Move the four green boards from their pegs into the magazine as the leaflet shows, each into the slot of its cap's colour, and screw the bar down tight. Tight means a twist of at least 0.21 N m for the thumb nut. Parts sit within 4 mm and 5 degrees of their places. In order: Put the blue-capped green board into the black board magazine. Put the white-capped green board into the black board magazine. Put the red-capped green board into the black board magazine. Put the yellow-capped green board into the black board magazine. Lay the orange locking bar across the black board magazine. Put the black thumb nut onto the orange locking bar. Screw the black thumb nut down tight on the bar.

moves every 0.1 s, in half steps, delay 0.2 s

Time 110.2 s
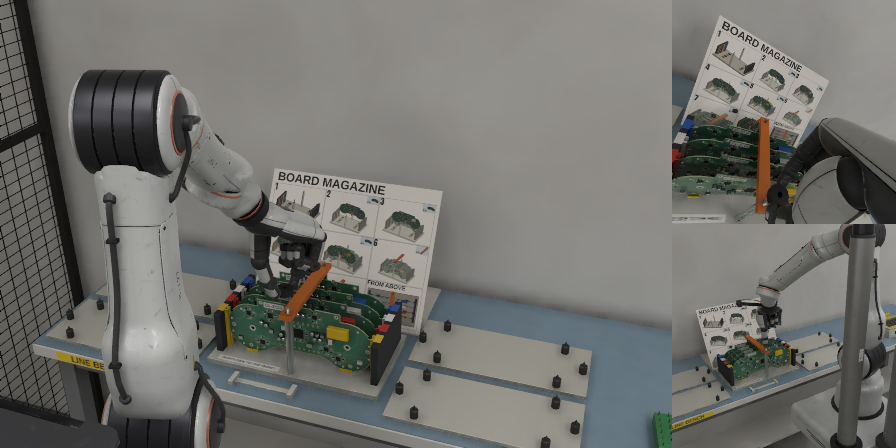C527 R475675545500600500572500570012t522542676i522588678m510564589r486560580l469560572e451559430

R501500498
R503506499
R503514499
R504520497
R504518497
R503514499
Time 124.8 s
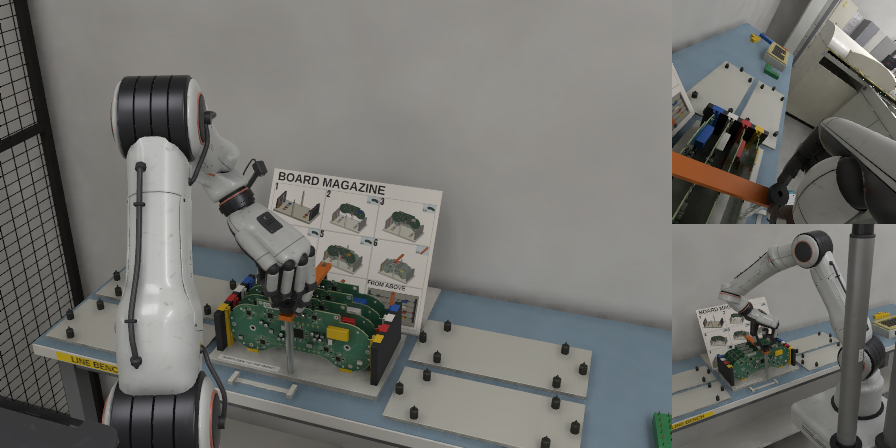C527 R476684545501600501578500437012t520543676i522589678m509563589r486560580l469559572e449573470

R505498498499608502500
R504498497501604503500
R504498497502588501500
R504498497502570501500t503506499i501495499
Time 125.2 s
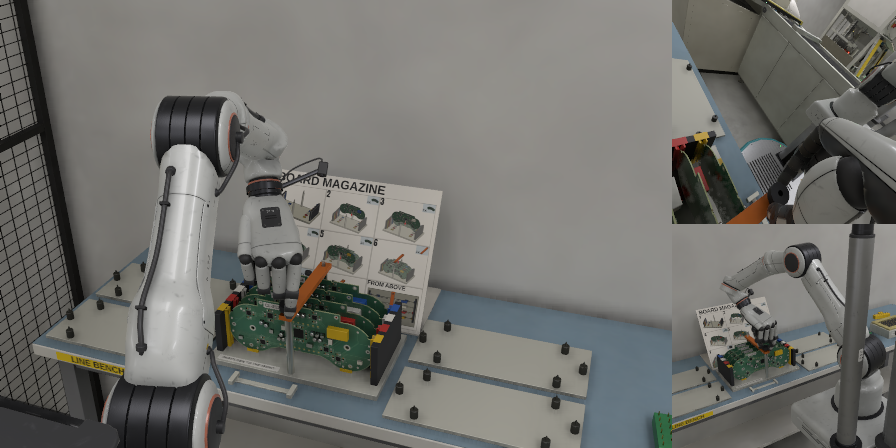C527 R476684545501600499508499400012t520543676i522590678m509564589r485561579l469559572e457583483

R504498497503548504500t500501500i500499500
R504498497503524504500t500499500i500501500
R504498497501494503500t500499500i500501500
R502498496501466503500t500498500i500502500
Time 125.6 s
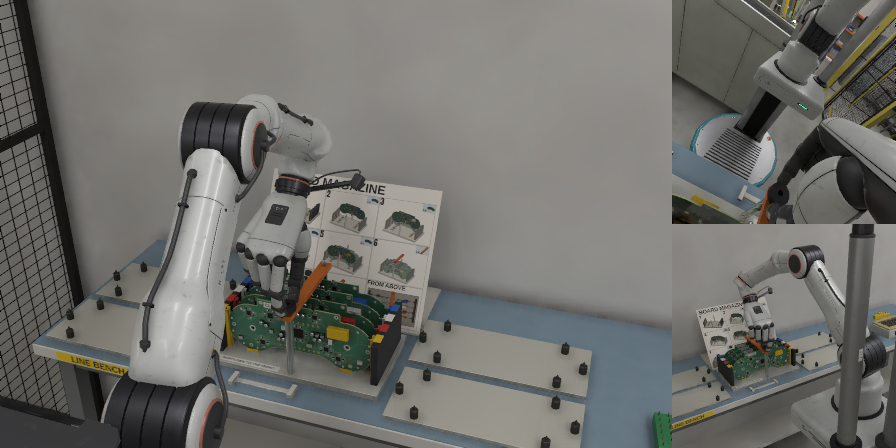C527 R476684545502600499458500409012t520543676i522590678m509564589r485561579l469559572e464585483

R501498498502440501500t500497500i499502500
R501498498500420500500t501494500i500505500m500498504r500498503l501498503
R499500497500404500500m500497506r500499505l500498505
R499500497500394500500t501498500i500502500m500499510r501496506l500498508
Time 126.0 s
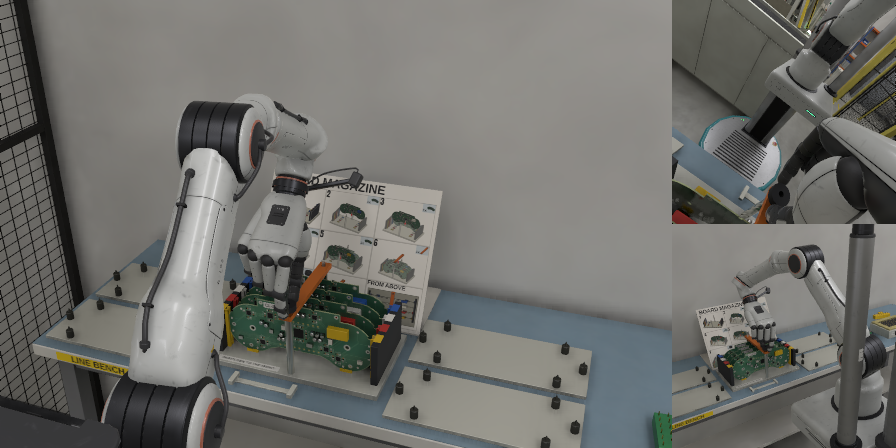C527 R476684545500600500476500403017t519540677i522593678m509564589r485561579l469559572e462584483

R501496498499390497500m500500507r501498508l500498506
R500496500499390497500t501500500m500500504r500500505l501500504
R501496498499392497500m500500503r500500506l501500502
R501496498501390498500m500500503r500500503l501500502
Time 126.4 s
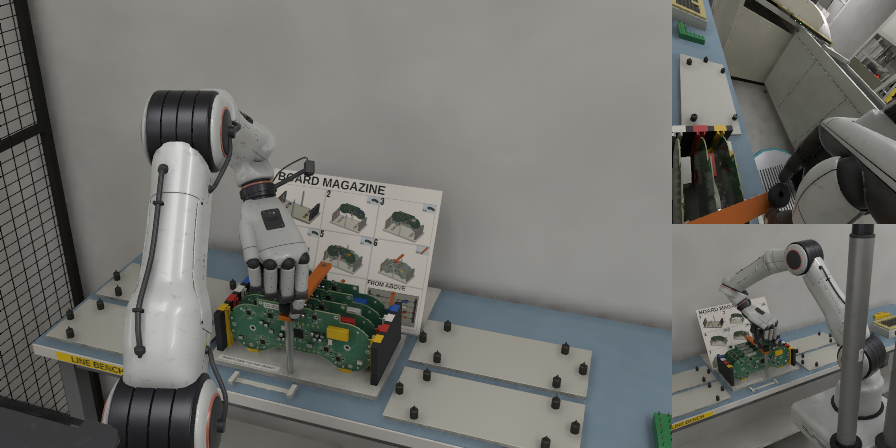C527 R476685545499600500540501408022t520536676i522597678m509561598r486558586l469557579e453578477

R499496497501388498500m500500503r500500503l501500502
R499498497500390500500m500500503r500500502l501500502
R500498496502394501500m500501503l500499502
R500496496504402502500t500504500i500495499l500499501
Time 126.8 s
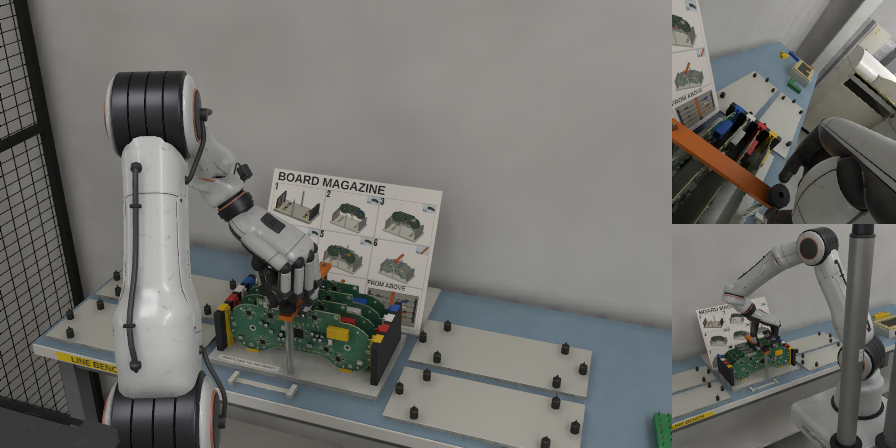C527 R476685545500600499594500466022t521536676i522597678m509561602r486557592l469556582e448567460

R498496495504414502500t500505500i500494499
R497498496503430499500i500495500
R499498497503448499500t500504500i500496500
R501496498504472502500t500504500i500501500
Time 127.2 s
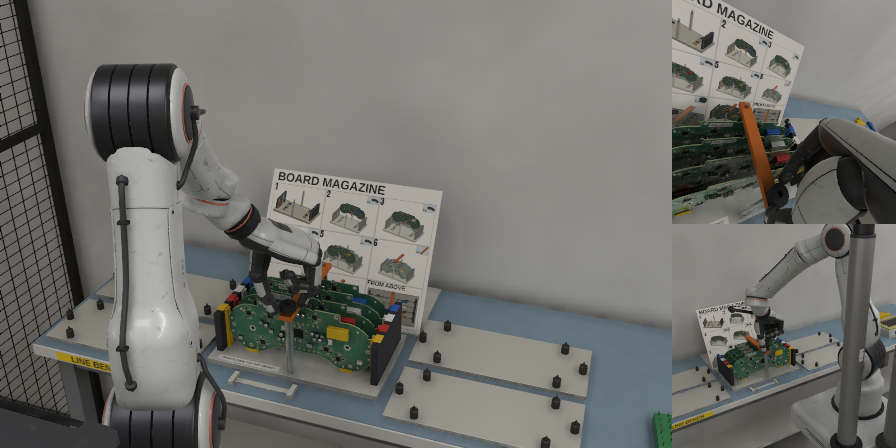C527 R476685545500600499588501548017t521539676i522593678m509562605r486557594l470555584e450561441

R502498496504502502500t499500500i500498500
R501498498502530501500t500503499i501494499m499500499r500500498l501500499
R500498500500558500500t500507498i501490498m500499495r500500496l501501496
R502500501500578500500t501509498i501489497r500500496
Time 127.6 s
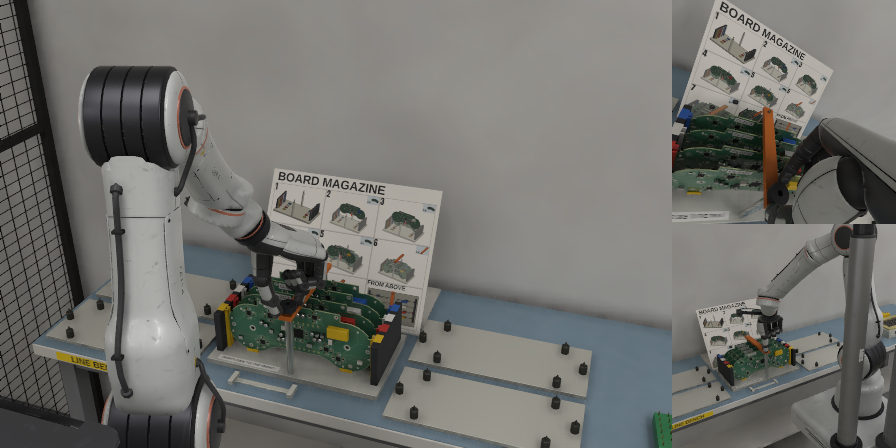C527 R476684545500600500575500566015t522541677i522593678m509562605r486557594l470555584e451560436

R500500500501592498500t502509498i501491498m500500495r500500496l501501496
R500500500498600499500t503511498i501491498m500500495r499500496l501501497
R500500500498608499500r499500496l500501497
R502500501498610499500m500500496r500501496l500501497
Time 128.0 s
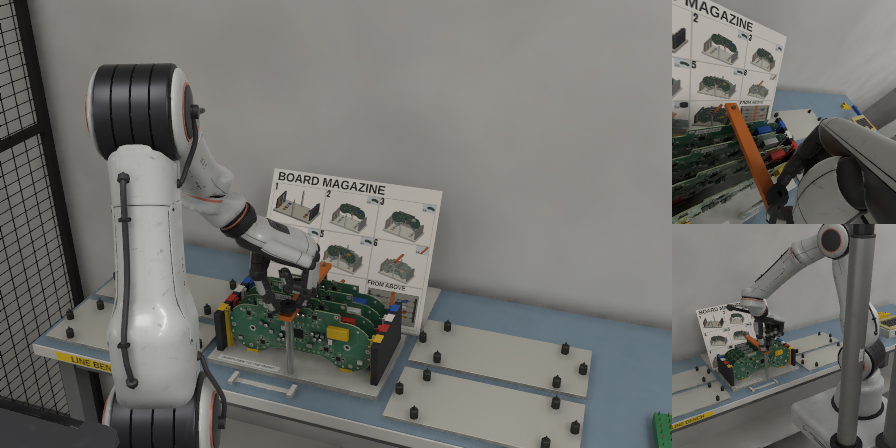C527 R476684545500600501598500518012t520542676i522589678m509561600r486557589l470557580e449562448

R502500501497608501500t504511497m500500496r500501496l500501497
R503500499497610501500m500500496r500501496l500501497
R503500499499608502500m500501496r500501496l500501497
R503500499499610502500
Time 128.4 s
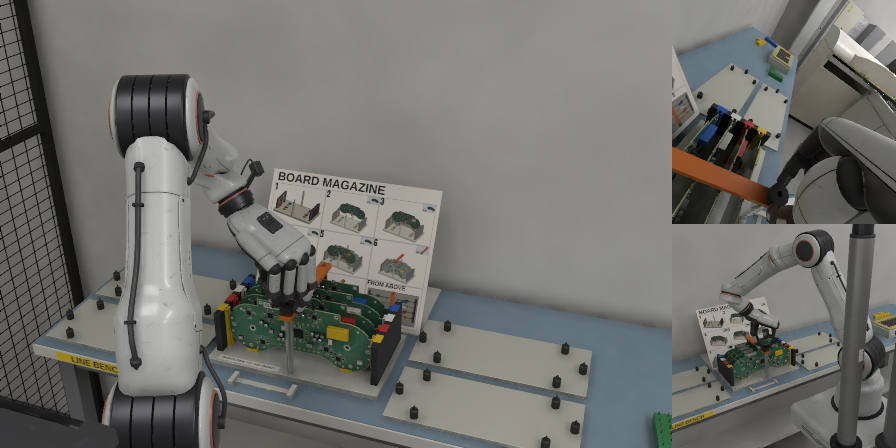C527 R476684545501600501580500441012t520542677i522589678m509562594r486558584l470558576e449572469

R503500499499608502500m500502498r499502498l500501498
R503500499499606502500
R504500497501594503500
R504500497503574504500t502506499i500493498
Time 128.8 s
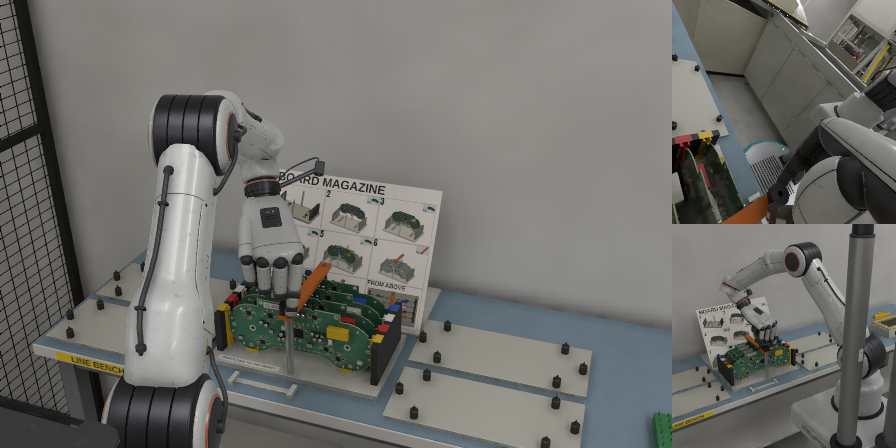C527 R476684545501600500513499401012t521543676i522590678m510563590r486559580l469559573e457582482

R504500497502554501500t501502500i500498500
R504500497502534501500t500499500i500501500r500499500
Rt500499500i500501500
R501498498503504504500t500498500i500502500
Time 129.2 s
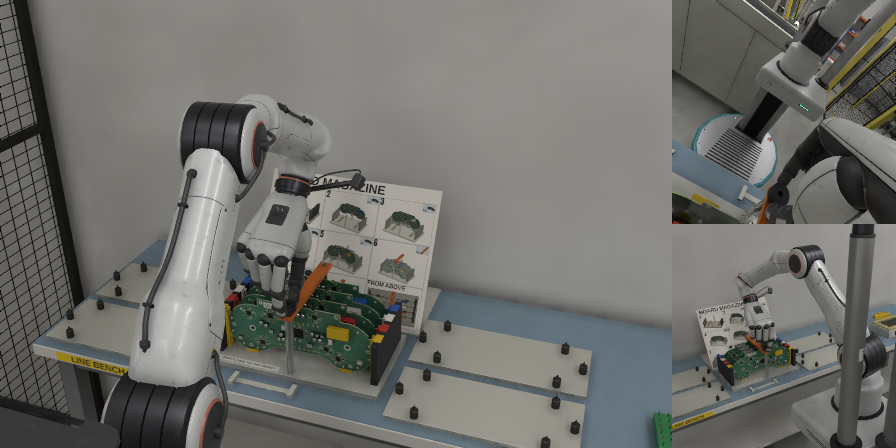C527 R476684545501600499457499410013t521543676i522590678m510564590r485560580l469560572e464585483

Rt500497500i500502500
Rt500495500i500506500m500500503r500499502l500499502
R501498498500500500500t501496500m500497506l501497506
R501498498500496500500i500503499m500496508r500499508l501498504
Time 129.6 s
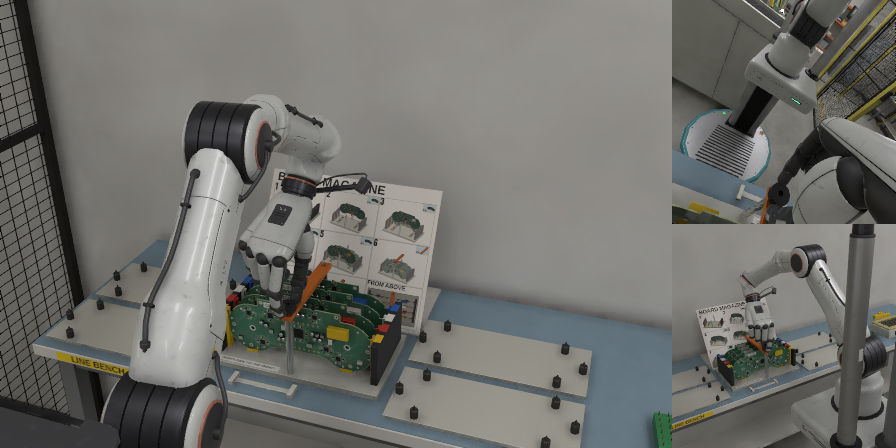C527 R476684545500600500450500413016t520541676i522592679m510564590r486559580l469560572e466585483

R501500498500484500500m499499508r500499506l501498507
R499500497500468500500m499501506l500500505
R499498497500446500500m500502505r500500503
R499498497500424500500m500500503r500500503l501500502
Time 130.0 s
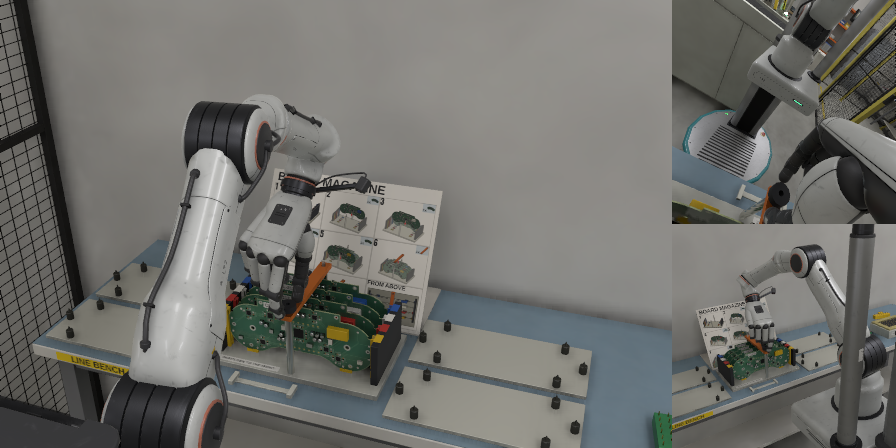C527 R476684545500600500455500411021t521537676i522597678m509560599r486557587l469557578e465585483

R501498498499408497500m500500503r500500503l501500502
R501498498499394497500r500500503
R499496497498390499500m500501502r500500503l501499501
R499496497498392499500
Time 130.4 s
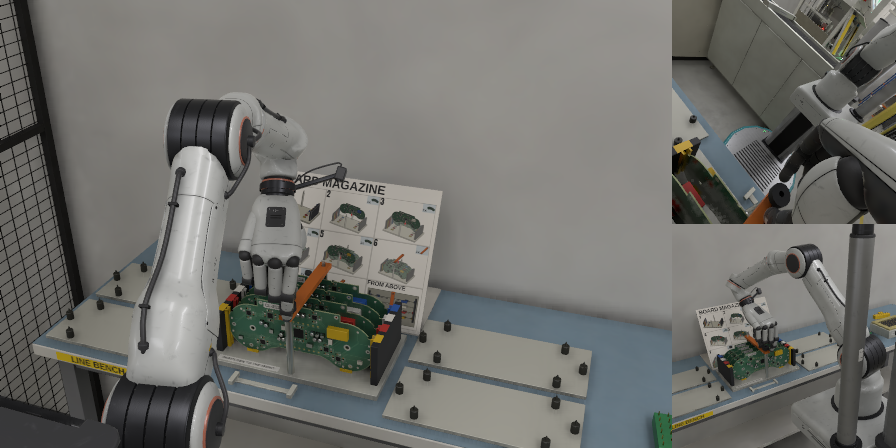C527 R476685545499600500506500400022t521536676i522598678m509561604r486557591l469557583e458583482

R501496498501392498500l501499501
R501496498501392498500
R499496497501392498500
R497496496501390498500
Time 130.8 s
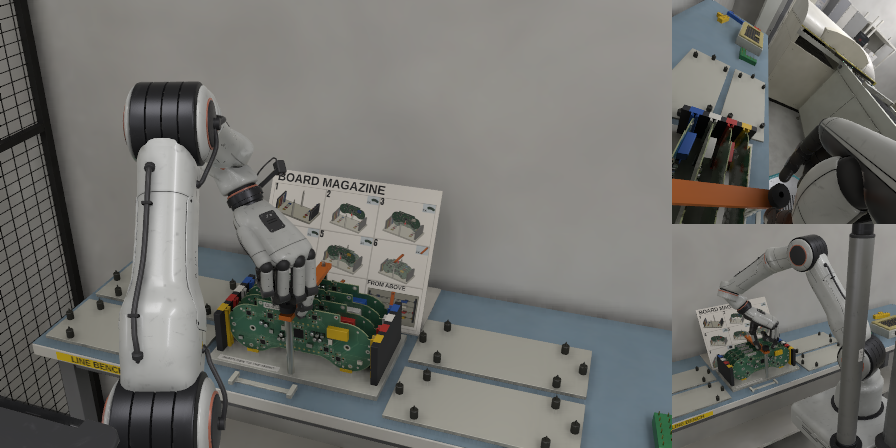C527 R476685545499600499570500429022t521536676i522598678m509562605r486557593l470556584e450573471

R497496496502394501500
R499496497502400501500t500502500
R500496496502412501500t500504500i499497500
R500496496504424502500
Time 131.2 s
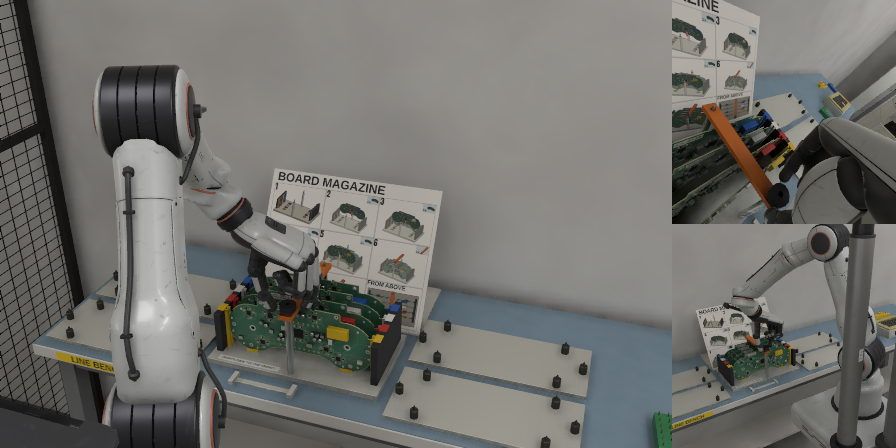C527 R476685545500600498600500503022t521536676i522598678m509562605r486557594l470556584e449563451

R500496496504446502500t500503500i500497500
R499498497504466500500t500503500i500496500
R501498498504496500500t500503500
R501498498502526501500t500503500i500496500
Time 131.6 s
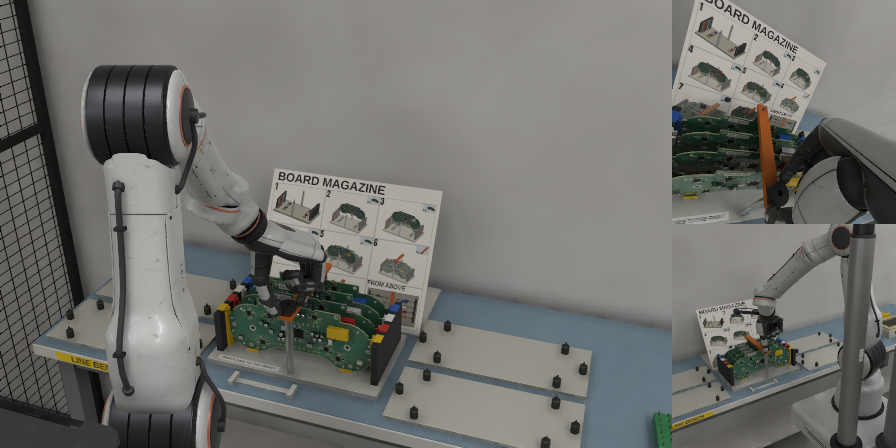C527 R476685545500600498577501564017t521540676i521595678m509562605r486557594l470556584e451560437

R502498501500554500500t500498500i500496500
R502498501500574500500t500501500i500499500
R500500500501590498500t501506499i500497499m500500498r500500499l500500499
R500500500499602497500t501510498i501494498m500499495r500500496l500500496
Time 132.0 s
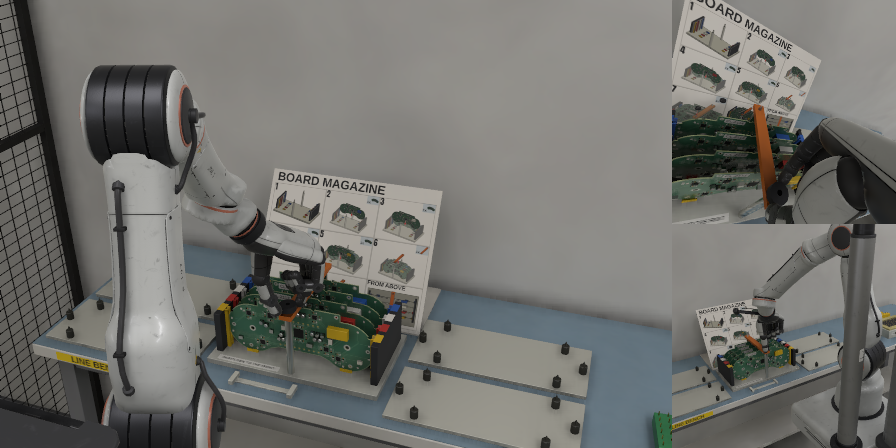C527 R476684545500600500582500557014t521542677i522592678m509562605r486557594l470556584e451560439

R500500500498606499500t501510498i501493498r500500496l501500496
R502500501497610501500t502511497i501493498m500500495r500500496l501501496
R502500501497608501500m500500495r500500496l501501496
R502502501498610499500t503510498m500500496r500501496
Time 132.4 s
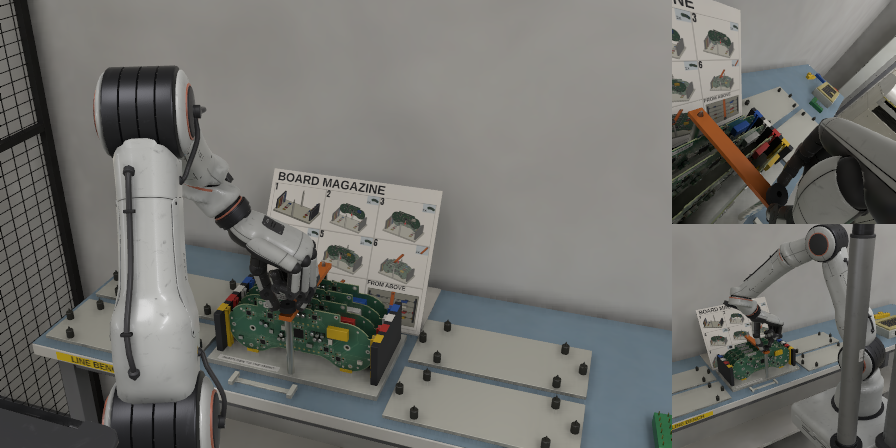C527 R476684545501600501598500481012t520542676i522589677m509561601r486557590l470556581e448566458

R503500499500608500500m500500496r500501496l500501497
R504500500499608502500t504509498m500500496r500501496l500501497
R505500498499610502500m500500496r500501496l500501497
R505500498501606503500m500501496r499501497l500501497
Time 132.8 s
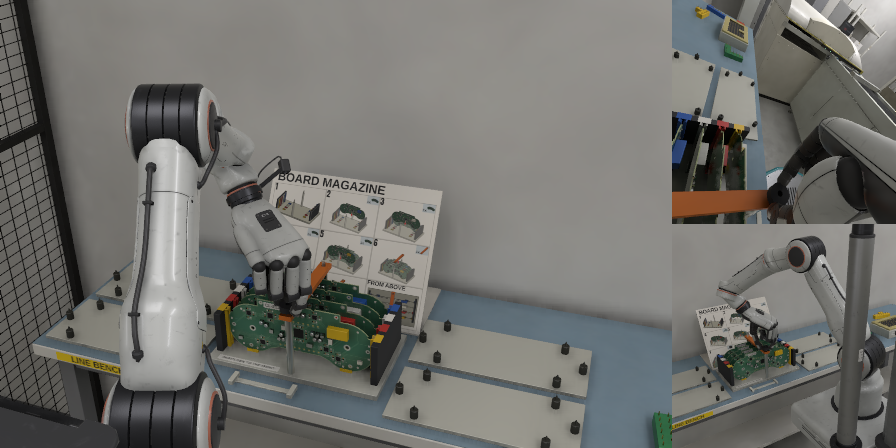C527 R476684545502600500555500416011t519544676i522590677m509562596r486557585l470557577e451577476

R504500497501596503500
R504500497501580503500t503507499i501494499r500501499l500501499
R504500497501558503500t501503500i500498500m500500501l500500501
R504500497501536503500t500499500i500501500m500499502r500500501
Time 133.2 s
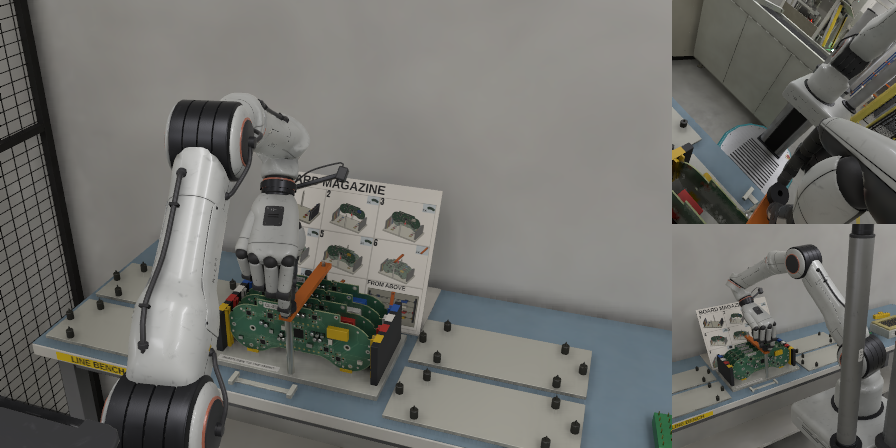C527 R476684545501600499480500402011t520544676i522590677m510563590r486558581l469559573e461585484

R504500497501506503500i500501500r500499501
R502500496502476501500t500498500i500502500
R499498497502446501500t500498500i500502500
R499498497502422501500t500496500i500503500
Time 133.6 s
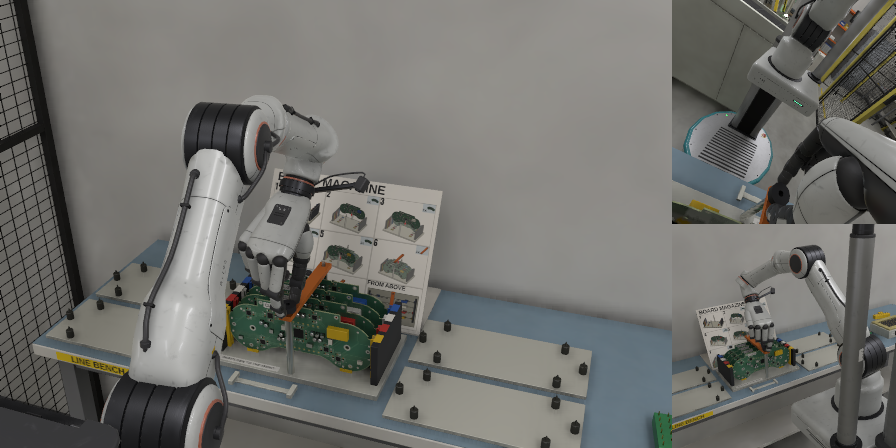C527 R476685545500600499455499411013t519542676i522592678m510562592r486558582l469559574e465585483

R501498498500408500500t501495500i500502500m500500503r500499503l501499502
R501498498498398499500i500502500m499500508r500500505l500499502
R498498499498392499500t501498500m499500509r500499504l501497505
R498498499499390497500t501499500i499501500m500500503r500500503l501497505
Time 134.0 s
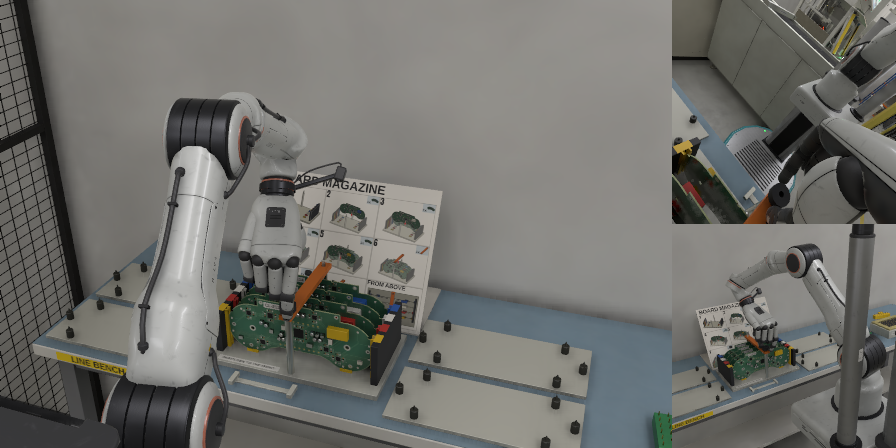C527 R477685545499600501505501400019t519538677i522595678m510562593r486557583l469558575e458583482

R499496497501392498500m500500503r500500503l501497504
R499496497501390498500m500500503r500500503l501500502
R501496498501392498500r500500503l501500502
R499496497501394498500t501502500i500499500m500501504r499500505l500501504
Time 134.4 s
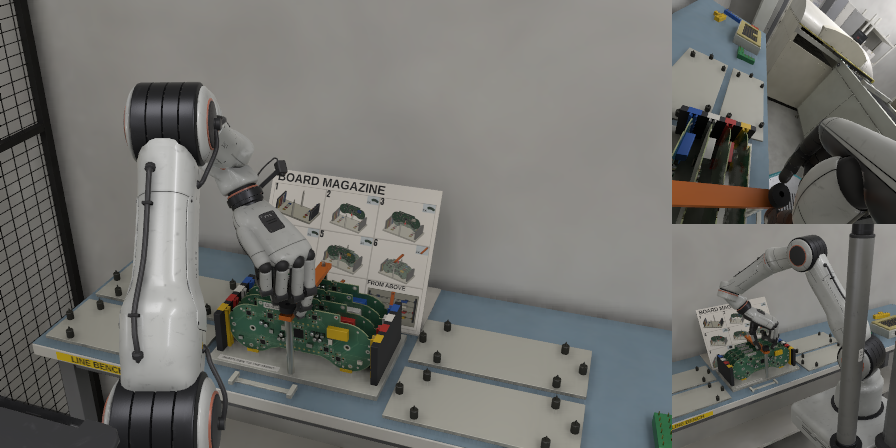C527 R476685545499600500576500435021t521536676i521597678m509561600r486557588l470554580e450573471

R500496496503404499500t501505500i500496500
R498496495502416501500
R499498497502438501500t500504500i500496500
R499498497503458499500t500504500i500496500
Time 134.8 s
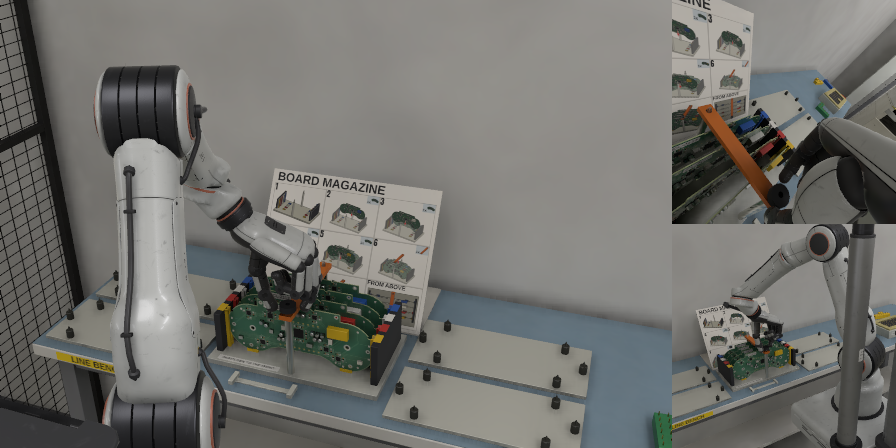C527 R477685545500600499600500507019t521538676i521596678m509562605r486557593l470555584e449564452

R499498497503478499500t500504500i500496500
Rt500498500i500495500
Rt500501499i500498499
Rt500505498i501495498m500500497r500501498l501501498
